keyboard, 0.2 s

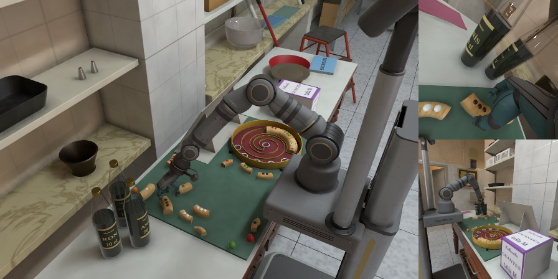R -150 973 924, 8 100 2, -96 9 -25, 28, tips 13 11 104, 13 67 105, 5 36 62. Base. Camera 1045, 0 61 79, 100 0 0

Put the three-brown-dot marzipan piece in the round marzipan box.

> a3 f1 s3 q1 x1
